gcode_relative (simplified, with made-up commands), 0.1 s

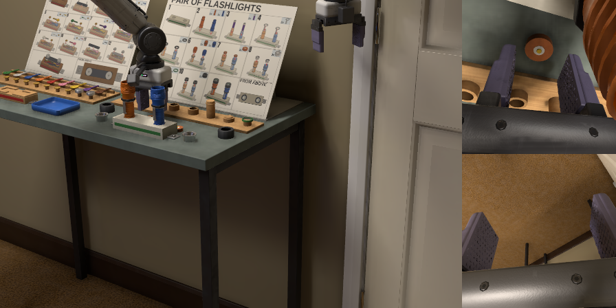R 104 -251 207, 0 -3 -100, 4 -100 3, 94. L 310 163 37, 0 1 -100, 74 67 0, 44. Base. Camera -1505 541 609, 89 -29 -36, -31 -95 -1

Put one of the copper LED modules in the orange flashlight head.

T2 G91 G1 X-0.1 Y-0.2 Z-3.9 A-0.2 B0.2 C0.0 S44.1
